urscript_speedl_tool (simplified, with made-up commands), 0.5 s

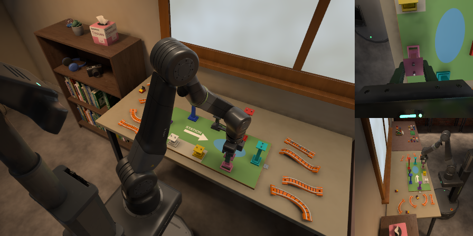R 212 800 578, 0 100 0, 52 0 85, 40. Base. Camera 1706, -2 70 72, 100 2 0

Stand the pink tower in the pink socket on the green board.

speedl(in_tool([0.005, 0.000, 0.004, 0.00, 0.00, 0.00]), a=5)
rq_move(254)
set_base([0.000, 0.000, 0.000])
